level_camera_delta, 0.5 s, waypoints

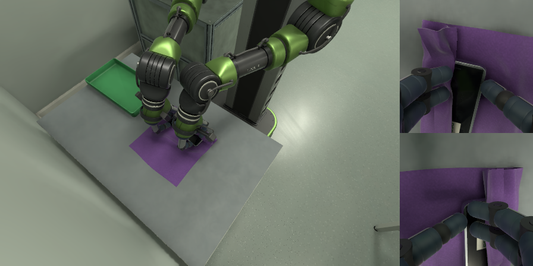R -101 598 376, 19 95 23, 60 -30 74, 1, tips 0 -8 142, 12 10 144, -12 10 144. L -16 597 318, 12 98 15, -62 19 -76, 29, tips 0 23 145, 12 -22 146, -12 -24 146. Base. Camera 619, 0 87 49, 100 0 0

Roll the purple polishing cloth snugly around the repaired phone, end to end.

R496499494501500500511t500492504i500505503m500504503 L495502494510500491492t500495499i500503500m500503499 B500500500
